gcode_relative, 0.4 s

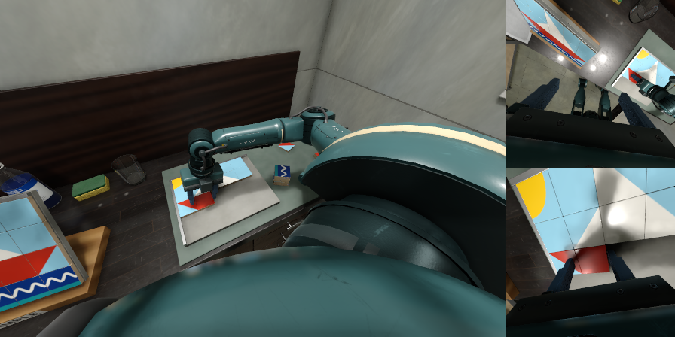R 424 -162 40, 7 18 -98, -29 -94 -19, 61. L 462 122 375, 0 0 -100, 1 -100 0, 110. Base. Head -45 46. Camera 86 -57 500, 49 -49 -72, -70 -71 0

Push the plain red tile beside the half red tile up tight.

T1 G91 G1 X-1.4 Y-4.8 Z9.7 A-0.1 B0.1 C-0.1 S72.5
